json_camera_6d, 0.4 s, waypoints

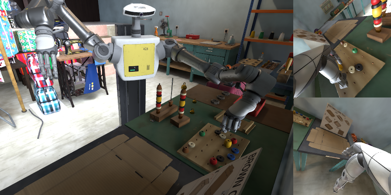R -386 -110 721, -1 89 45, 34 42 -84, 104, tips 9 -10 133, 25 112 135, 7 113 135, -11 113 131. L 351 139 732, -3 89 45, 85 -22 49, 21, tips 15 -24 122, 17 -76 124, 6 -47 80, -11 -43 72. Base. Camera 1305, 1 -90 -44
{"right": {"position": [-0.386, -0.110, 0.721], "rotation": [0.939, -0.143, 0.313, 0.345, 0.424, -0.838], "gripper": 0.104, "thumb": [0.009, -0.010, 0.133], "index": [0.025, 0.112, 0.135], "middle": [0.007, 0.113, 0.135], "ring": [-0.011, 0.113, 0.131]}, "left": {"position": [0.351, 0.139, 0.732], "rotation": [-0.533, -0.395, 0.748, 0.846, -0.222, 0.485], "gripper": 0.021, "thumb": [0.015, -0.024, 0.122], "index": [0.017, -0.076, 0.124], "middle": [0.006, -0.047, 0.080], "ring": [-0.011, -0.043, 0.072]}, "base": [0.000, 0.000, 0.000]}

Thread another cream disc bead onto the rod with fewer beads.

{"right": {"position": [-0.386, -0.111, 0.722], "rotation": [0.939, -0.145, 0.313, 0.345, 0.424, -0.837], "gripper": 0.104, "thumb": [0.009, -0.010, 0.133], "index": [0.025, 0.112, 0.135], "middle": [0.007, 0.113, 0.135], "ring": [-0.011, 0.113, 0.131]}, "left": {"position": [0.351, 0.145, 0.732], "rotation": [-0.528, -0.384, 0.758, 0.849, -0.221, 0.479], "gripper": 0.021, "thumb": [0.015, -0.025, 0.122], "index": [0.017, -0.076, 0.124], "middle": [0.007, -0.047, 0.080], "ring": [-0.011, -0.044, 0.072]}, "base": [0.000, 0.000, 0.000]}
